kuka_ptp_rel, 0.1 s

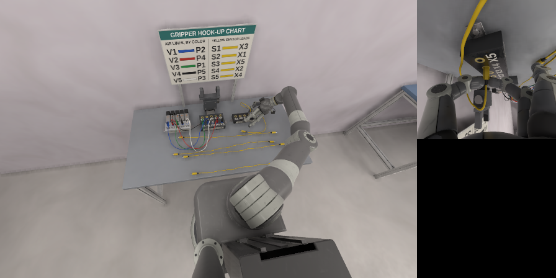R joints 62 108 96 47 146 -97 30, 695 -263 908, 23 64 -73, -93 37 4, 6, tips 0 -16 157, 30 101 174, 0 13 159, -30 97 176. Torso joints 909. Base. Camera 6 147 1763, 51 -8 -86, -15 -99 0

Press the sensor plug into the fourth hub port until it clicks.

PTP_REL {A1 0.31, A2 -0.13, A3 -0.07, A4 0.56, A5 0.04, A6 0.01, A7 0.29}
GRIP(0.0)
SET_thumb({thumb_x 0.0, thumb_y 1.2, thumb_z -1.2})
SET_middle({middle_x 0.0, middle_y -1.7, middle_z -2.1})
